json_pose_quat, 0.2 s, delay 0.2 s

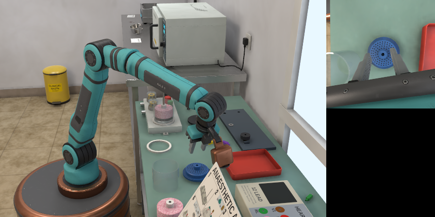R 664 -354 118, -19 33 -93, 87 50 0, 41. Base. Camera 685 -1605 849, -11 90 -41, 99 11 -1
{"arm": {"position": [0.664, -0.354, 0.118], "rotation": [0.168, -0.491, -0.850, -0.095], "gripper": 0.041}, "base": [0.000, 0.000, 0.000]}

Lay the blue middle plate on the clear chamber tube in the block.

{"arm": {"position": [0.666, -0.361, 0.079], "rotation": [0.166, -0.495, -0.848, -0.095]}}
